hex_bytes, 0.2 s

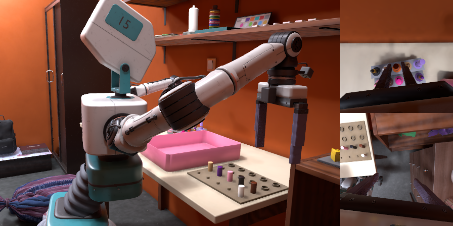R 271 216 721, 0 100 0, 30 0 -95, 128. L 133 340 1837, 38 87 33, 65 0 -76, 35. Base. Camera 463, 0 17 98, 100 -2 0

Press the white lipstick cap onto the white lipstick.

80080080080080080000080F93A6487A280289EBA7800800800
